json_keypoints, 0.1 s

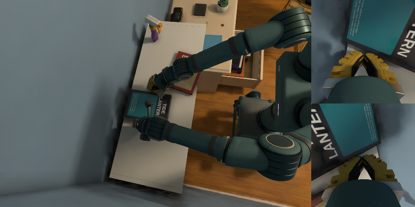R 748 120 40, 67 16 -72, 74 -15 65, 0. L 766 290 39, 53 -18 -83, -85 -11 -52, 0. Camera 561 445 848, 18 -29 -94, -97 -19 -13
{"right": {"points": [667.3, 100.3, 127.4, 740.2, 121.3, 33.9, 755.1, 118.4, 47.0]}, "left": {"points": [702.5, 311.9, 137.9, 757.6, 288.7, 33.4, 774.6, 290.9, 43.8]}}

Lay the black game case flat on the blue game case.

{"right": {"points": [667.0, 104.7, 126.0, 740.0, 126.6, 32.7, 754.8, 123.6, 45.8]}, "left": {"points": [702.7, 307.9, 136.9, 757.0, 283.4, 32.1, 775.1, 285.9, 43.1]}}
